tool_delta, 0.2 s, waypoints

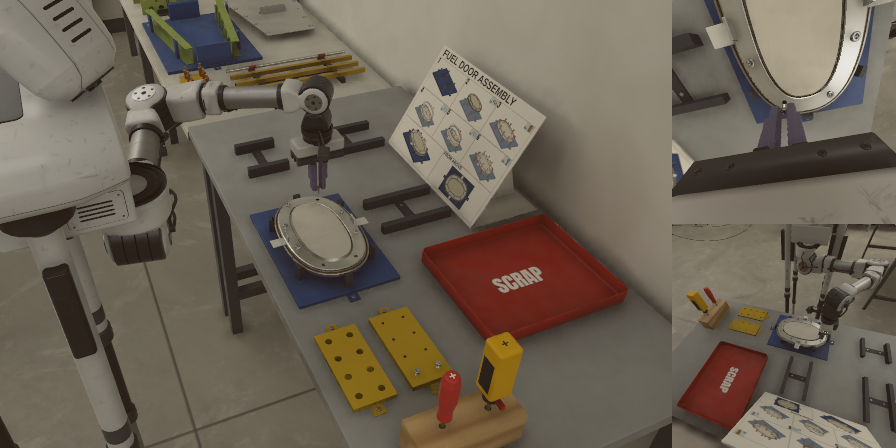R -34 842 1217, 1 100 0, -92 0 -40, 10. Base. Camera 1788, 1 62 79, 100 -1 0

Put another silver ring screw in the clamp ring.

R495500514502499501496 B500500500
